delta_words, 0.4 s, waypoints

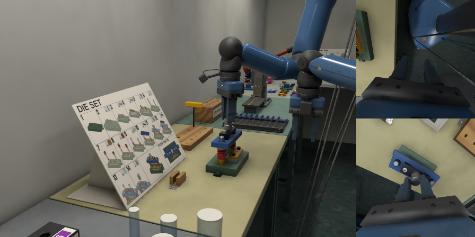R 166 282 1131, 0 100 0, -29 0 96, 27. L 384 318 1032, 0 100 0, 92 0 -40, 44. Base. Camera 450, 0 25 97, 100 0 0

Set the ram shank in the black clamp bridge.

R left 1 cw 24 close 27 L right 0 tipaway 0 B500500500
